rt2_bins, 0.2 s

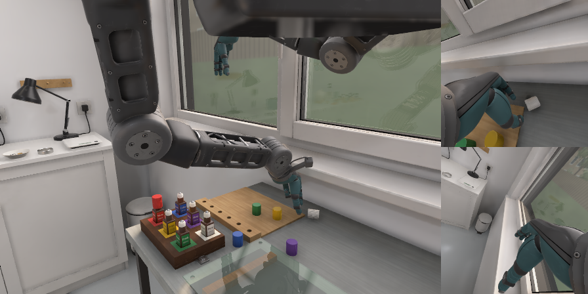R 672 -45 420, 0 0 -100, 100 1 0, 96, tips 15 -12 123, 21 106 124, 4 106 125, -13 107 122. L 351 -179 35, -14 -21 -97, -83 56 0, 25, tips 15 -20 124, 15 -75 125, 6 -44 74, -10 -40 66. Camera -325 234 432, 93 -25 -27, -26 -96 -3

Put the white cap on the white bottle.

0 128 128 128 128 128 128 0 128 128 128 128 128 128 128 128 128 128 128 128 125 124 127 128 128 126 190 128 128 128 128 128 128 128 128 128 128 128 128
